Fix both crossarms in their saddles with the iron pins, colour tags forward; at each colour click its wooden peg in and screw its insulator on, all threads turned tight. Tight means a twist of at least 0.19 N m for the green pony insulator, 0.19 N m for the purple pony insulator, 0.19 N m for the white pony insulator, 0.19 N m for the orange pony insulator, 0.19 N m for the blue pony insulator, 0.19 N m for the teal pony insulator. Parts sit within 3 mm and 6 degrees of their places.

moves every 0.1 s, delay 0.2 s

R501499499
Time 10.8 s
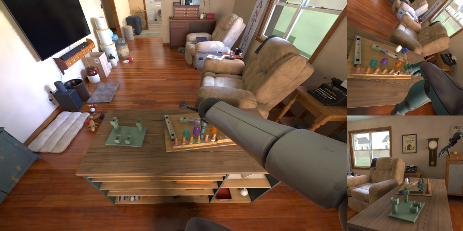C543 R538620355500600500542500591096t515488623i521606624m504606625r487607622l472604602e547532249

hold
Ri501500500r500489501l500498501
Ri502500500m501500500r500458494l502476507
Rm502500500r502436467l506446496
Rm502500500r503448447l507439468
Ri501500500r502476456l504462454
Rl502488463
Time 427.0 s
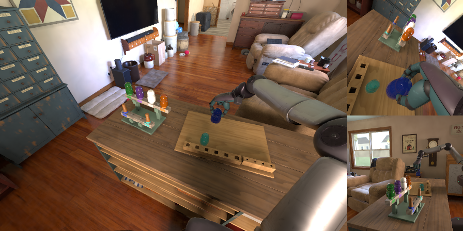C543 R562623385500600500423500564040t516520624i524575626m507574625r490543556l478542551e582552284

B499502500
B498507500
B497514500
B495522500
B494529500
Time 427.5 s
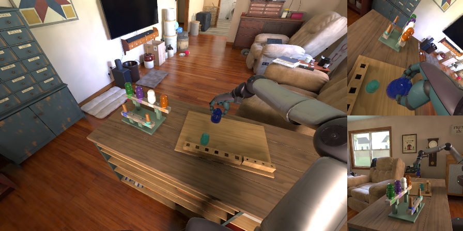C543 R562623385500600500423500564040t516520624i524575626m507574625r490543556l478542551e582552284

B492536500
Rt501530491m500487496 B491541500
B489547500
B488552500
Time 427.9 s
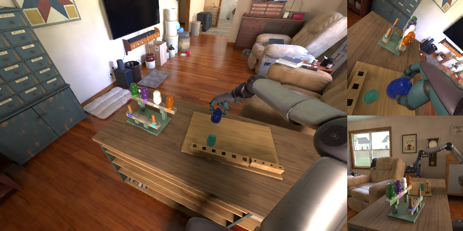C543 R562623385500600500423500564040t516520624i524575626m507574625r490543556l478542551e582552284

B487557500
B486561500
B485565500
B485568499
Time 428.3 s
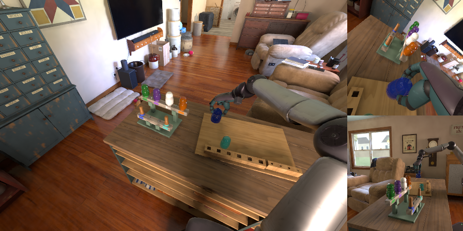C543 R562623385500600500423500564040t514520624i524575625m507575625r490543556l478542551e582552284

B484570499
Rt504529492i497483496 B484571500
B483572500
B483572500
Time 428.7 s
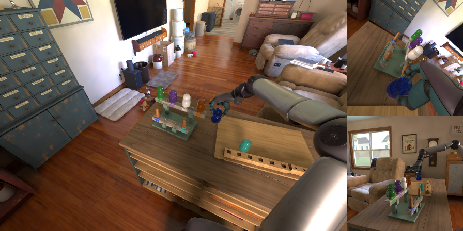C543 R562623385500600500423500564040t514520624i524575625m507575625r490543556l478542551e582552284

B483572500
B484571500
B485569500
B485565500
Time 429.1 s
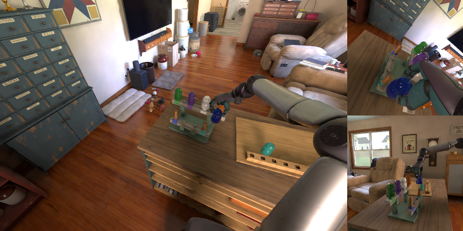C543 R562623385500600500423500564040t515520624i523575625m507574625r490543556l478542551e582552284

B486562500
B487558499
B488554499
B489549500
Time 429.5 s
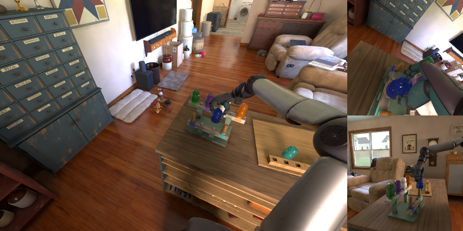C543 R562623385500600500423500564040t515520624i523575625m507574625r490543556l478542551e583552284

B490543500
B491537500
B493530500
B495524500
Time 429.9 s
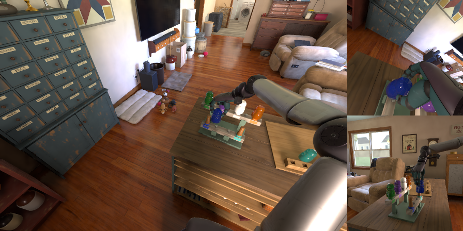C543 R562623385500600500423500564040t515520624i523575625m507574625r490543556l478542551e583552284

B496517500
B497510500
hold
hold
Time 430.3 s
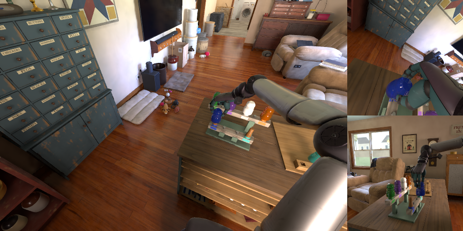C543 R562623385500600500423500564040t515520624i523575625m507574625r490543556l478542551e583552284

hold
hold
Rt502530491
hold
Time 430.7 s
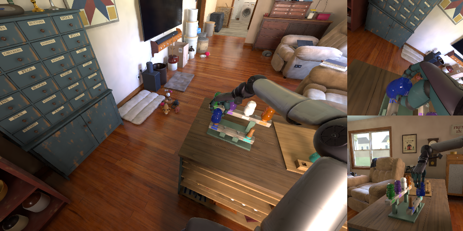C543 R562623385500600500423500564040t515520624i523575625m507574625r490543556l478542551e582552284

hold
R505500507
R511501516
R517503527
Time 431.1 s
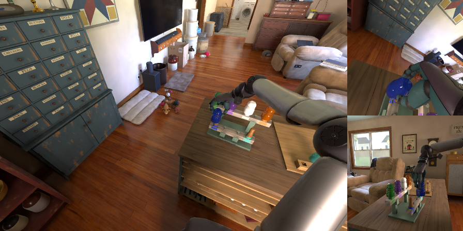C543 R562623385500600500423500564040t515520624i523575625m507575625r490543556l478542551e582552284

R521505532500500499500
R519506529
R515507522
R509505512
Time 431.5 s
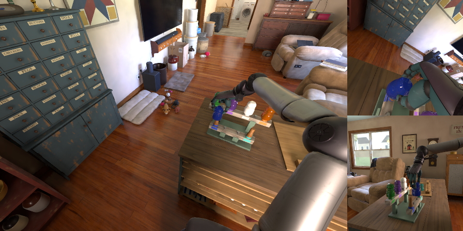C543 R566624393500600500423500564040t515520624i523575625m507575625r490543556l478542551e584558291

hold
R502500501501500500500
hold
hold
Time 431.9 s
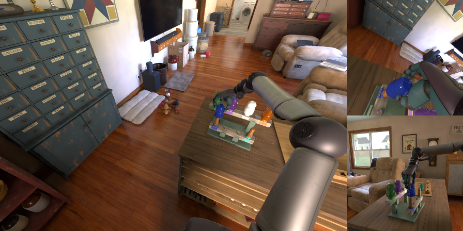C543 R570627399501600499423501564040t515520624i523575625m507575625r490543556l478542551e584564296

hold
hold
R500498498
R501498498
hold
R501498498
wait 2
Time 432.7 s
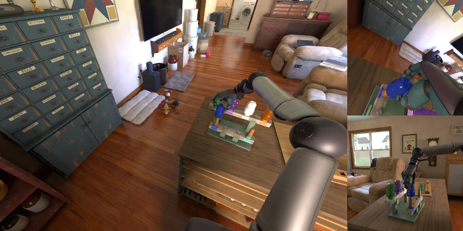C543 R571627399501600500423500564040t515520624i523575625m507575625r490543556l478542551e585564296

R500504498
R500509498500500499500
R500514499
R500515499
R500516499
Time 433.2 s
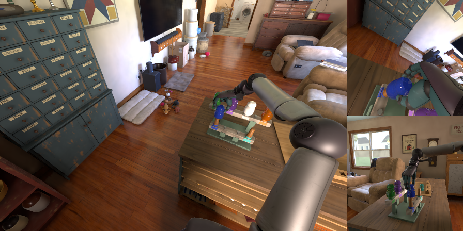C543 R571629399501600500423501564040t515520624i523575625m507575625r490543556l478542551e585564296

R500515498
R500514498
R500513498
R500511499
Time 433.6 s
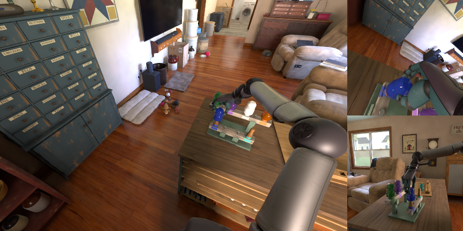C543 R570635399502600500423501564040t515520624i523575625m507575625r490543556l478542551e585565297

R500509499
R500505499
hold
hold
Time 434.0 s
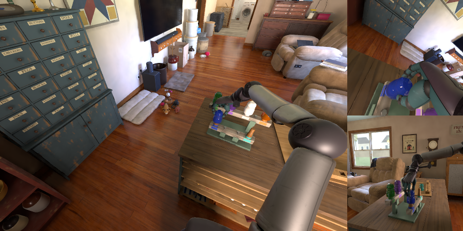C543 R570639399502600500423501564040t515520624i523575625m507575625r490543556l478542551e586567298

hold
R501499499500514500500
R501499499501529500500t503529492
R500500498501548499500
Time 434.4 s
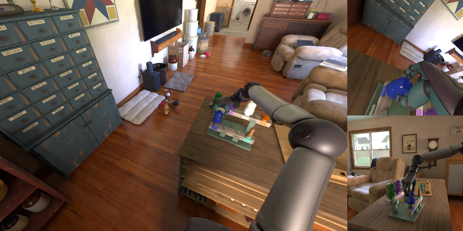C543 R570639399501600500424501565040t515520624i523575625m507575625r490543556l478542551e586567298

R500500497501560499500
R500500498501564499500t504528492i499484496m499487496
R501500498501562500500
R502500498502559500500
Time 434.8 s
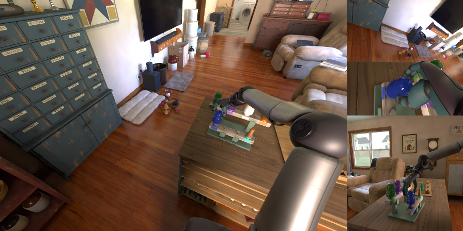C543 R570640399502600499467501594040t514520624i523575625m507575625r490543556l478542551e578557293

R502499498502558500500
R501499498501558499500
R501499499501561499500
R501499499501566498500
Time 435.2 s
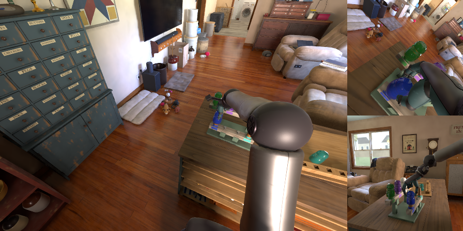C543 R571640399500600500533500595040t514520624i524575625m506574625r490543556l478542551e551550293

R500498500501571498500
R500499499501573498500t504525494i498486497m500489497
R499500499501567498500t501511498i499494499m500495499
R499500498501556498500t500499500i500501500m500501500
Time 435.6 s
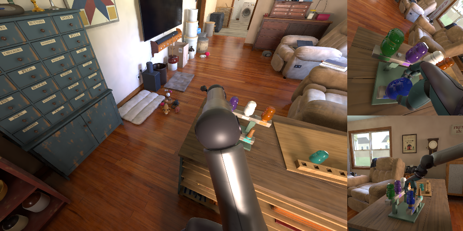C543 R571640399500600500588500547040t514519624i524575625m506574625r490543556l478542551e526559300

R499500498500527498500t500497500i500503500m500503500
R500500498499496499500t501497500i500504500m500504500
R500499498498465500500t501498500
R500499498498444500500i500501500m500501500
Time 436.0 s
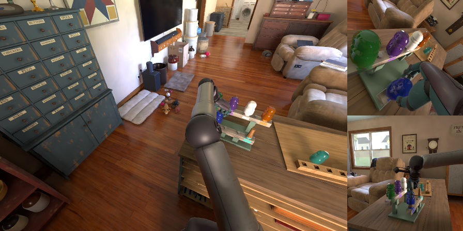C543 R571640399502600501600498496046t513516624i524577625m506577625r490543556l478542551e522576311

R500499498499433500500t500498500i500499500r500499502l500499501
R499500497499428500500t500499500i500499500r500498506l501497503
R499500497500431500500l501498505
R499499498500436500500t501501500r500499503l500500504
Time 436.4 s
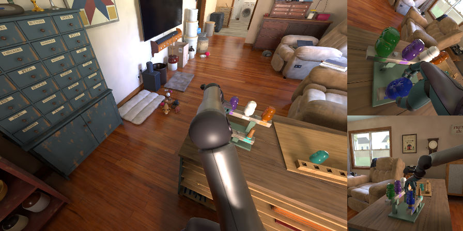C543 R571640399501600499585500553049t514514624i524578625m506578625r490542557l478541552e523563303

R499497499501440500500r500500502l500500503
R499496499501442500500r500500502
R500496499501443500500l501500502
R501496500500440501500r500500502
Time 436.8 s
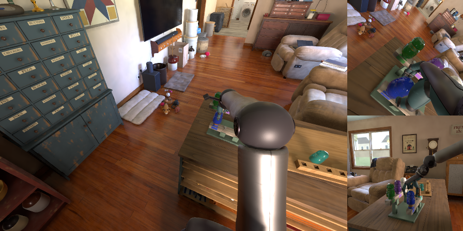C543 R570641399502600498529501596049t515515624i524578625m506578625r490541562l478539556e545551295

R501495500500434501500t500501500i500499500m500499500r500500503l500500503
R502494500500435502500t500505500i500495500m500499500
R503495499501442503500
R504496499501467503500t500499500i500495500
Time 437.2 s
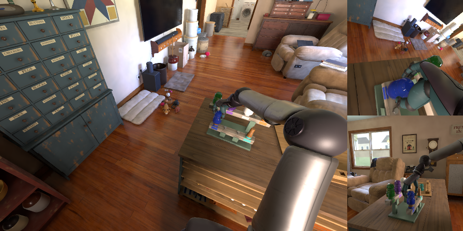C543 R570641399504600498461503592048t515515624i524578625m506578625r490541565l479539559e573554293

R503498499501498502500t500501500i499500500
R501499498501529501500t501518497i499492499m500491498r500500499l501500498
R500500498501552500500t503535490i498484496m500483495r500500497
R500501498501562500500t504543483i497477493m499479492l501500497
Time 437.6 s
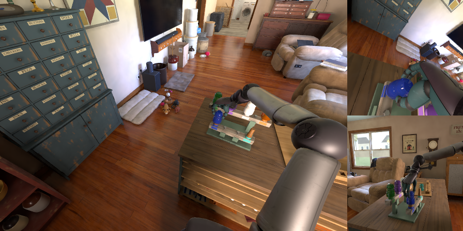C543 R570640399502600500434501575045t515517624i524575625m506578625r490541566l478539560e585564296

R501500498501563500500m499479493r500500497
R502500499502560500500t505541484i497476494m499477493r500500497l501500497
R502500499502558499500t505539485i498477494m500478493
R502500499501557499500t504537487i498478495m500479494r500500497l500500498
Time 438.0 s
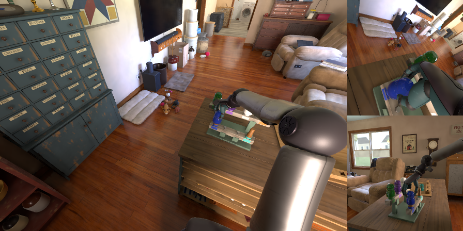C543 R570640399501600499494501600039t515521624i524574625m506576625r490541562l479539557e569552292

R502500498501560499500t503531490i498482496m500483495l500500498
R502500498501565499500t503528492i497484496m500485496r500501497l500500498
R502499498501570498500t502525494i497486497m500486497l500501498
R502499499501573498500t502523495m499487497r500501498l500501498
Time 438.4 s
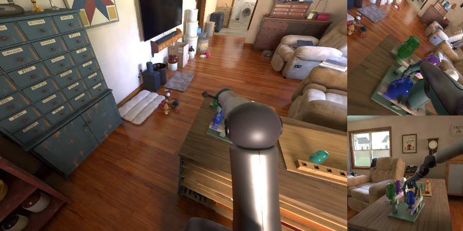C543 R571640399500600500556500583040t515520624i525574625m506576625r490540559l479539554e540552295

R500499499501570498500t501513498i499492499m500493499l500500499
R500500498501561498500t500502500i501500500m500500499r500499501l500499501
R499500497500539498500t500500499i501503500m501503500
R499500497499508499500t501498500i500505500m500505500
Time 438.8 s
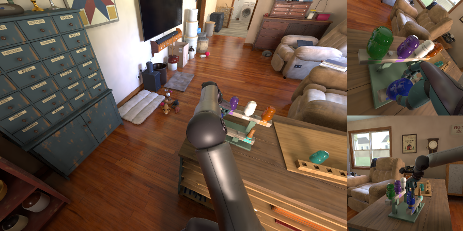C543 R571640399501600501598499517041t515518625i524574626m506576626r490541557l478540552e522567305

R499499498499476500500t501495500i500505500m500505500r500500502l501500502
R500499498499451500500i499504500r500500502l501499502
R500499498499437500500t500498500i499501500m500499500r500501504l500500502
R500500497499430500500t500501500i499499500m500497500r500500504l500500502
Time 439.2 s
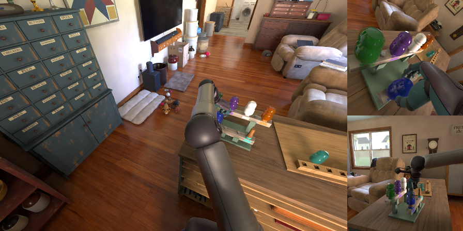C543 R571640399501600500599499511050t516515624i525579626m507581625r490540559l479539554e521573309

R499500498499429500500r500500504l500500502
R499499498500433499500t499501500r500499503
R499498499500438499500l500500502
R500497499501441500500r499500502
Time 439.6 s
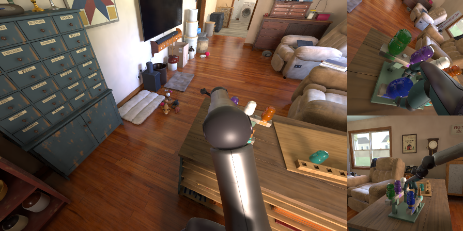C543 R571641399501600498564501576049t516515624i524579626m506579625r491540564l479539557e530556299

R500496500501443500500
R501495500501441501500l500500502
R500494500500436501500
R502494500500434502500t500505500i500494500m500495500e577541510
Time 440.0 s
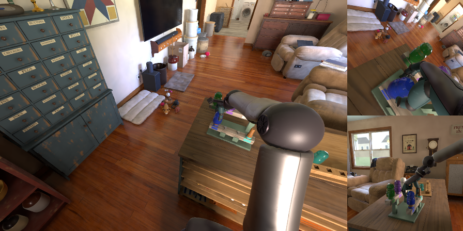C543 R570641399503600498503502600049t515515624i524579626m506579625r490540566l478539558e557550293

R503494500501439502500
R503496499501450502500t501500500i500494500m500495500
R502497499501469502500t500503499i500498499m500498499
R502498498t500521496i499491498m500491497r500500498l501501498
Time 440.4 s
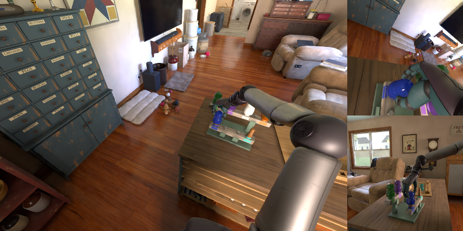C543 R570640399503600499438503578043t516516625i524574626m506576626r490540567l478539560e581560295

R502498498500495501500t501538488i498483495m499484494r500500497
Rt502545483i497478493m499479492l501501497
Rt502542484r500500497l501500497
Rt502540486i498478494r500500497l501500498
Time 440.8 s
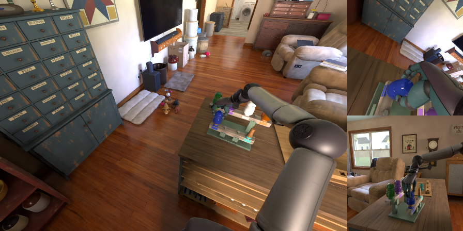C543 R570640399502600500424501565040t516519624i524573625m506575625r490540564l479540558e587567298

R500498499500510500500t502537487i498479495m500480493r500500497l500500498
R500498499501523500500t501534489i498482495m500482494r500500497l500500498
R500499499501542500500t501529491i498484496m500484495l500500498
R500500499501557500500t502525494i499487497m500486496r500501497l500501498
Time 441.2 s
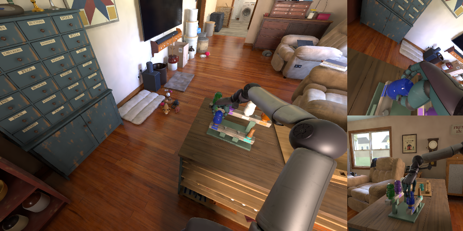C543 R570640399502600500427501568039t515519624i524572625m506575625r490540561l479540555e586567297

R501500498501563499500t503522495i499488498m500488497l500501498
R502500498502562499500t503520496i498490498m500489497r500501498l500501498
R502500498502559500500t503519496r500501498
R502500498502558500500t503520496l500501499
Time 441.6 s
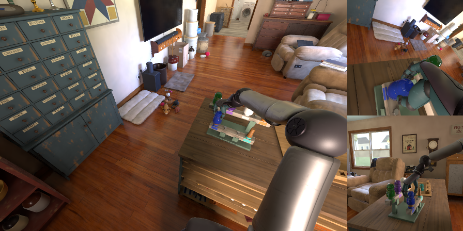C543 R570641399502600499479502598040t514519624i525572625m507575625r490541558l478541552e574555293

R502499498501557500500t503524494i498488497m499487496r500501499
R502499498501560499500t503529492i498485496m499484495r500501499
R502499498501565498500t503531492i498484496m499483495
R502498499501570498500t503532491i498483496r500501499
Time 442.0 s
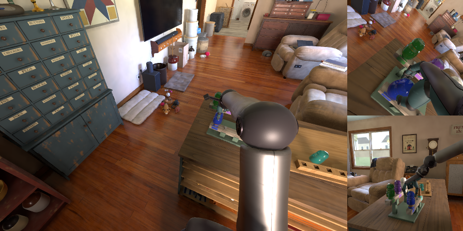C543 R570641399500600500543500590040t515519624i524572625m506575625r490542557l478542551e546550294

R501498499501573498500
R501498499501569498500t501517497i499492499m500491498
R500499498501560498500t500501500i500501500m500500499
Rt500498500i500503500m500502500r500499500
